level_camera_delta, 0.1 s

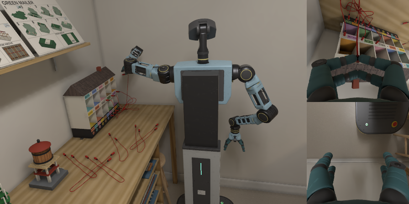R 511 1022 1561, 0 100 0, -96 0 27, 112, tips 19 -66 131, 19 66 131, -19 66 131, -19 -66 131. L -288 491 1935, -63 78 -5, 8 0 -100, 2, tips 19 9 109, 19 -9 109, -19 -5 107, -19 5 107. Base. Camera 1681, -3 36 93, 100 8 0

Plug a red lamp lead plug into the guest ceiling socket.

Rr500500500 L483484522501523510498t500486487i500521479m500517483r500483483 B500500500
